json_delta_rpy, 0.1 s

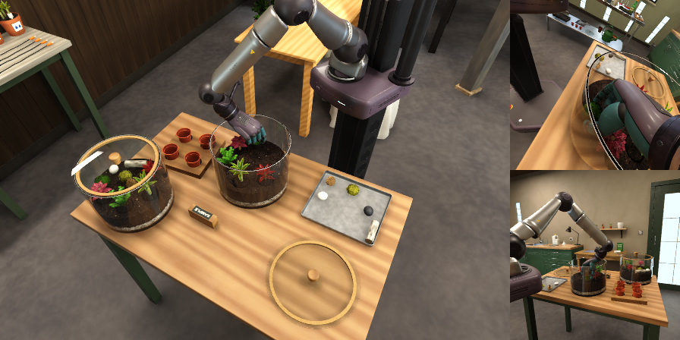R 446 -30 122, -25 -9 -96, -34 94 0, 25, tips 15 19 124, 15 73 125, 6 45 64, -10 43 57, -22 41 52. Base. Camera 924 678 930, -36 -55 -75, -81 59 -4

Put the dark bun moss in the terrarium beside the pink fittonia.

{"arm": {"position": {"x": 0.1, "y": -0.5, "z": -5.0}, "grip": 0.10}}
